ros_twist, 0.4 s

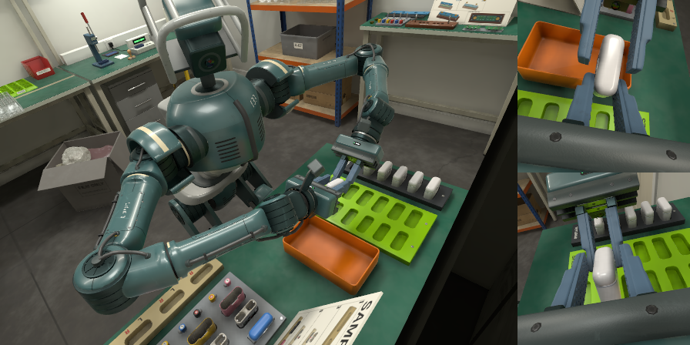R 395 23 156, 0 94 -35, 100 0 1, 36. L 394 47 130, 0 -85 -53, -100 1 -1, 21. Base. Camera 667 -430 643, -59 50 -63, 73 67 -15

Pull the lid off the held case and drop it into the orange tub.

right_twist: {linear: {x: 0.001, y: 0.009, z: -0.004}, angular: {x: 0.00, y: 0.00, z: 0.00}}
right_gripper: {position: 0.000}
left_twist: {linear: {x: 0.000, y: 0.000, z: 0.000}, angular: {x: 0.00, y: 0.00, z: 0.00}}
left_gripper: {position: 0.000}
cmd_vel: {linear: {x: 0.000, y: 0.000}, angular: {z: 0.000}}
